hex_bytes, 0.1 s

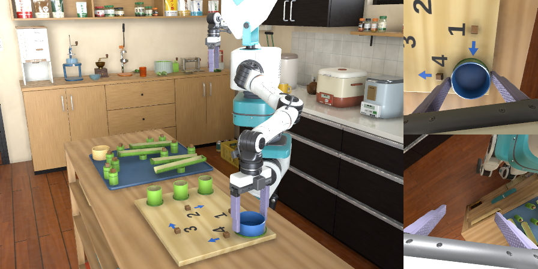R 64 282 2174, 0 100 0, -24 0 -97, 128. L 141 612 1087, 0 100 0, 80 0 60, 103. Base. Camera 656, 0 29 96, 100 1 0

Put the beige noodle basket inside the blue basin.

80080080080080080000080080079A800800800316800800800
